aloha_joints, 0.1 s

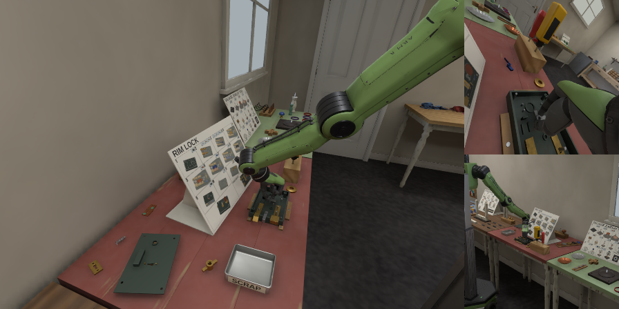R joints 21 26 27 -84 141, 289 -488 30, -6 -2 -100, -93 -37 6, 2, tips 16 35 124, 16 60 126, 7 45 62, -11 43 55. Torso joints 896. Base. Camera 511 164 550, -9 -89 -45, -100 9 3
[0.373, 0.449, 0.473, -1.472, 2.460, 0.02, 0.016, 0.035, 0.124, 0.016, 0.060, 0.126, 0.007, 0.045, 0.062, -0.011, 0.043, 0.055, 0.896, 0.000, 0.000, 0.000]

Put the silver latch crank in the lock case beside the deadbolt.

[0.387, 0.447, 0.438, -1.445, 2.458, 0.00, 0.017, 0.045, 0.121, 0.017, 0.050, 0.123, 0.007, 0.045, 0.062, -0.011, 0.043, 0.055, 0.896, 0.000, 0.000, 0.000]
